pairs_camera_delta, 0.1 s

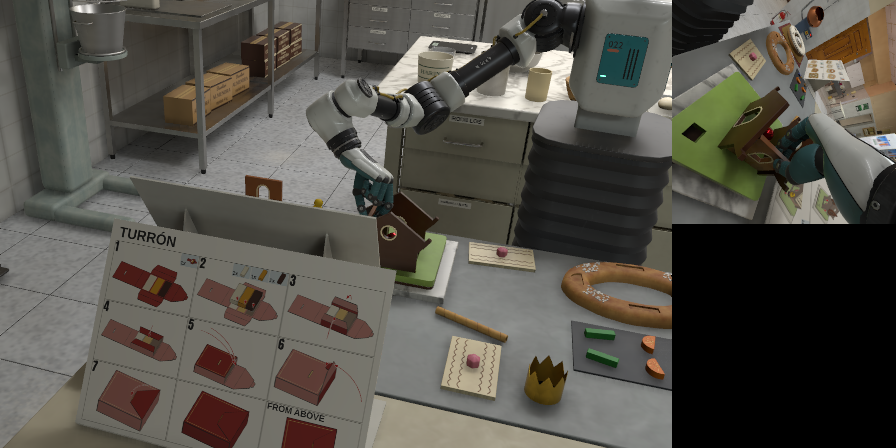R 69 -14 1364, -10 99 10, 96 12 -27, 3, tips 15 36 124, 24 53 126, 7 55 125, -10 43 56, -22 42 51. Base. Camera 730, 5 -89 -46

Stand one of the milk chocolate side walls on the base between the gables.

position x=+0 y=+5 z=+3 grip=-3 thumb thumb_x=+3 thumb_y=+15 thumb_z=-5 index index_x=-2 index_y=-8 index_z=-3 middle middle_x=-1 middle_y=-6 middle_z=-3 ring ring_x=+0 ring_y=+0 ring_z=+0 little little_x=+0 little_y=+0 little_z=+0 | base forward=+0 left=+0 turn_left=+0.0
